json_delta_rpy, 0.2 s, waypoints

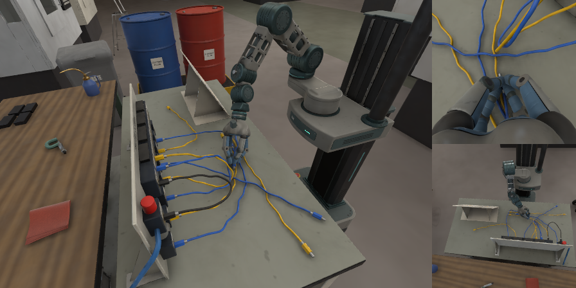R 491 81 33, 34 53 -78, 29 -85 -45, 0, tips 0 -6 160, 12 0 161, 0 9 160, -20 0 157. Base. Camera 693 653 632, -18 -74 -65, -96 28 -6

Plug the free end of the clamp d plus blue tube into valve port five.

{"arm": {"position": {"x": 0.7, "y": -0.1, "z": 1.6}, "thumb": {"thumb_x": 0.0, "thumb_y": 27.0, "thumb_z": -18.5}, "index": {"index_x": -39.5, "index_y": 0.0, "index_z": -30.0}, "middle": {"middle_x": 0.0, "middle_y": -37.5, "middle_z": -29.0}, "ring": {"ring_x": 32.5, "ring_y": 0.0, "ring_z": -21.0}}, "base": {"forward": 0.2, "left": 0.0, "turn_left": 0.0}}
